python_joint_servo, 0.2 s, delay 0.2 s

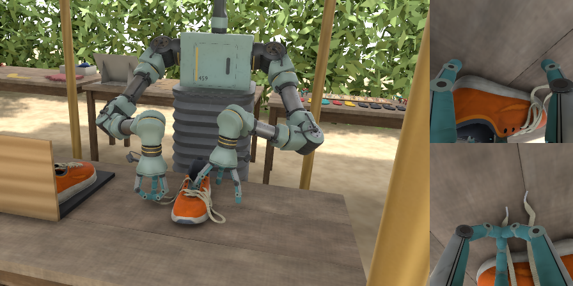R joints 46 22 -53 92 98 -132 -27, 495 -129 13, 0 0 -100, -61 80 0, 0, tips 0 -6 134, 4 4 134, -7 5 134. L joints 44 25 -61 113 93 -123 -4, 423 65 29, 9 -15 -98, 46 88 -9, 142, tips 0 82 146, 71 -41 146, -71 -41 147. Torso joints 391. Base. Camera 1448 172 535, -94 -11 -32, -13 99 5
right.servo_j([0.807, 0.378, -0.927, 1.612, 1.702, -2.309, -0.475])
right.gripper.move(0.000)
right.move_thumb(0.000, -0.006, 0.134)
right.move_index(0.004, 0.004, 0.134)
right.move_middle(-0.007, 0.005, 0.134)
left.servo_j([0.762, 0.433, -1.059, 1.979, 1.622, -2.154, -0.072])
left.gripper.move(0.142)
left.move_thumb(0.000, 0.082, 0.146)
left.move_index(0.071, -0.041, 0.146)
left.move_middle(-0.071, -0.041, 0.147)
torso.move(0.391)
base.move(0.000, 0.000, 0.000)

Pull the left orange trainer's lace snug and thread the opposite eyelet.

right.servo_j([1.087, 0.379, -1.045, 1.578, 1.999, -2.390, -0.071])
right.move_thumb(0.000, 0.000, 0.130)
right.move_index(-0.004, -0.001, 0.128)
right.move_middle(0.001, -0.001, 0.128)
left.servo_j([0.765, 0.432, -1.066, 1.968, 1.630, -2.161, -0.066])
left.gripper.move(0.133)
left.move_thumb(0.000, 0.083, 0.146)
left.move_middle(-0.064, -0.036, 0.150)
